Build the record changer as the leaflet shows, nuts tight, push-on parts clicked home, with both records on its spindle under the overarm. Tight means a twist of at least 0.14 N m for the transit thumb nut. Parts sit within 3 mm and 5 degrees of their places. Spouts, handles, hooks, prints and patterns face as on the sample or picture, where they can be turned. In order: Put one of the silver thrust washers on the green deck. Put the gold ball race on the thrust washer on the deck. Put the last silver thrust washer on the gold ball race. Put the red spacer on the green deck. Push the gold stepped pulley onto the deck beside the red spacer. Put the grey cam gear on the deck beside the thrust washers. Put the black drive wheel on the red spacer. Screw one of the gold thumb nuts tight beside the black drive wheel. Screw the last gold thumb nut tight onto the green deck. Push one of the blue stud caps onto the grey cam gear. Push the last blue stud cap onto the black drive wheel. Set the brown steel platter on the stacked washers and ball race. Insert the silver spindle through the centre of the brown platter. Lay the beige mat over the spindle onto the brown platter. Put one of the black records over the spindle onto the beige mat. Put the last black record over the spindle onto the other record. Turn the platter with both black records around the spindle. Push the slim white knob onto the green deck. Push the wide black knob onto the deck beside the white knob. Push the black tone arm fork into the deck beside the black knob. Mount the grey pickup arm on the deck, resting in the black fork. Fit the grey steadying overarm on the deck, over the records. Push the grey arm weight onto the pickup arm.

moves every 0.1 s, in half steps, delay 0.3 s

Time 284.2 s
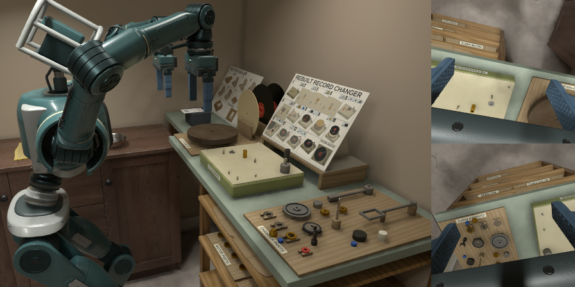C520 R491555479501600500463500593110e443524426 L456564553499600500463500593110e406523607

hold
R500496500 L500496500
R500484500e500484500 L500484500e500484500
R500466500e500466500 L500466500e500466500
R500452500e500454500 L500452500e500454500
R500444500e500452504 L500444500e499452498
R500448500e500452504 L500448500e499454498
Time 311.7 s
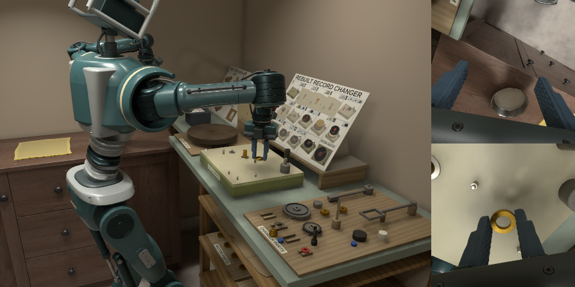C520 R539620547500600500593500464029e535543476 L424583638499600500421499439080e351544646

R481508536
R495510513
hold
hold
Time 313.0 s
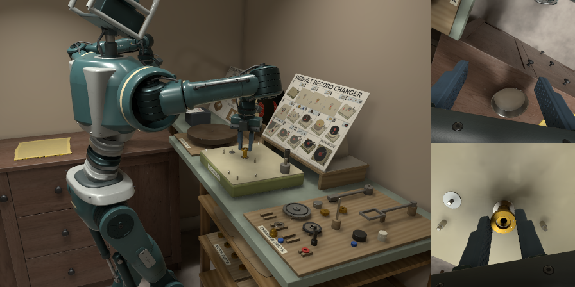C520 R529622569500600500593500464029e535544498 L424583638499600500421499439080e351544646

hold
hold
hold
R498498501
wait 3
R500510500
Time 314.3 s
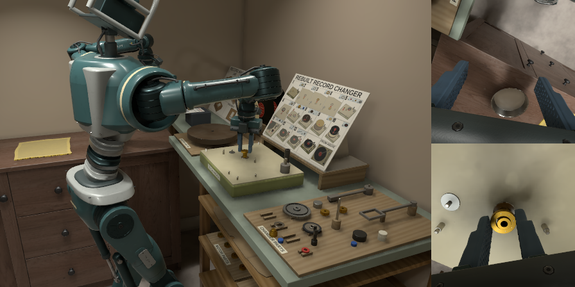C520 R529623569500600501593500464029e535545498 L423583638499600500421499439080e351544646

hold
hold
R499510498500500500500
hold
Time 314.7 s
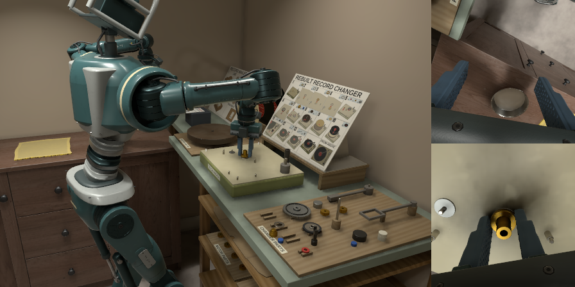C520 R529627569500600501593500464029e535547499 L423583638499600500421499439080e351544646

hold
R500506500
R500502500
R500498500
R500496500
hold
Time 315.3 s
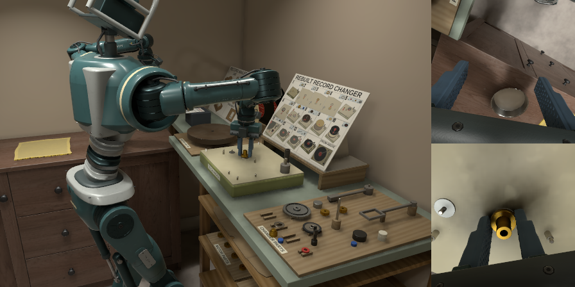C520 R530627569501600501593500464029e535547499 L423583638499600500421499439080e351544646

hold
hold
R499500498
R499504498
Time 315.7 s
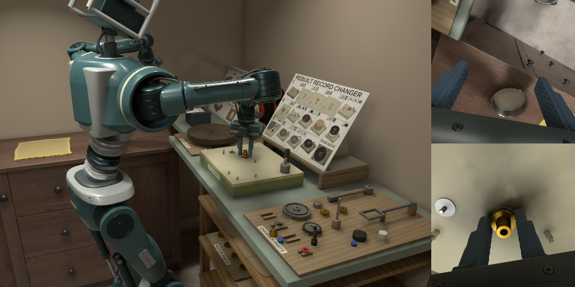C520 R530627569500600501593500464029e535546498 L423583638499600500421499439080e351544646

R499506498
R500508500
R500506500
hold
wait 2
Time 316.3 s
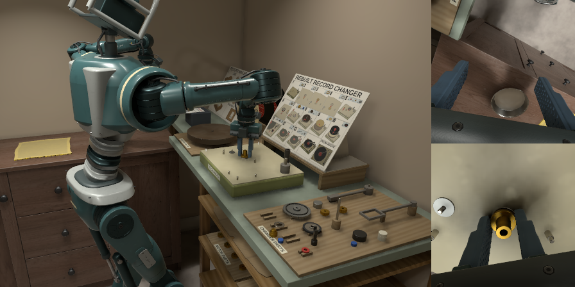C520 R529628569500600501593500464029e535547498 L424583638499600500421499439080e351544646

R500500500500500500510
hold
hold
hold
R500490496
